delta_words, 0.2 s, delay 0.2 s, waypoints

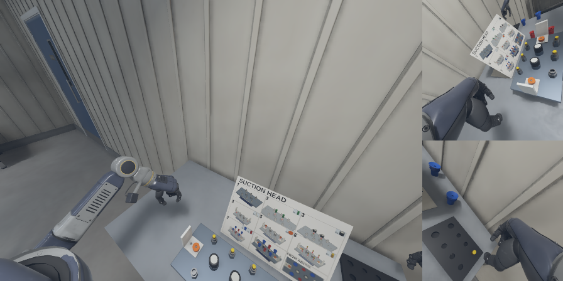R 690 630 156, -1 100 0, 24 0 97, 16, tips 15 25 124, 15 69 126, 7 43 74, -10 40 66, -21 39 59. L -166 523 356, 0 100 0, -96 0 -27, 22, tips 15 -21 124, 15 -73 125, 6 -43 74, -10 -40 66, -21 -39 60. Base. Camera 765, 0 54 84, 100 0 0

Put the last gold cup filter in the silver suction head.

R left 1 down 78 cw 11 tipright 1 open 1t500499500i500500500m500500499r500500500l500500500 L right 0 tipaway 0 close 1t500500500i500500500m500500500r500500500l500500500 B500500500
